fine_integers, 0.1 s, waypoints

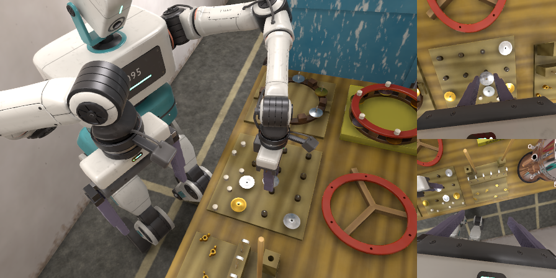R 470 -200 318, 0 0 -100, 0 -100 0, 128. L 519 106 70, 1 0 -100, 37 -93 0, 43. Base. Camera 782 -298 820, -50 41 -76, 72 69 -11
47007,-19989,31797,-31400,19,8,12800,51924,10560,7011,-30854,-5881,-153,4251,0,0,0

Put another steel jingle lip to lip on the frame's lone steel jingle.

47005,-19999,31808,-31409,22,-1,12800,48782,17451,7167,-30881,-5837,19,3951,-20,10,-3
